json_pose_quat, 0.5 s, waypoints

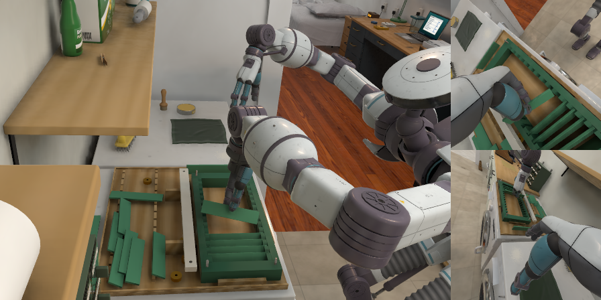R 560 -437 194, 0 0 -100, 58 82 0, 119, tips 21 -14 152, 34 130 154, 9 130 155. L 671 56 95, 24 48 -84, 12 85 52, 0, tips 22 -47 153, 29 -68 154, 5 -67 154. Base. Camera 873 1059 825, -14 -87 -48, -99 12 7
{"right": {"position": [0.560, -0.437, 0.194], "rotation": [0.001, 0.302, 0.953, -0.001], "gripper": 0.119, "thumb": [0.021, -0.014, 0.152], "index": [0.034, 0.130, 0.154], "middle": [0.009, 0.130, 0.155]}, "left": {"position": [0.671, 0.056, 0.095], "rotation": [0.100, 0.089, 0.956, 0.262], "gripper": 0.000, "thumb": [0.022, -0.047, 0.153], "index": [0.029, -0.068, 0.154], "middle": [0.005, -0.067, 0.154]}, "base": [0.000, 0.000, 0.000]}

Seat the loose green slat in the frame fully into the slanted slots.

{"right": {"position": [0.560, -0.437, 0.193]}, "left": {"position": [0.672, 0.060, 0.099], "rotation": [0.018, 0.008, 0.966, 0.256], "thumb": [0.024, -0.069, 0.144], "index": [0.029, -0.053, 0.148], "middle": [0.007, -0.060, 0.151]}}
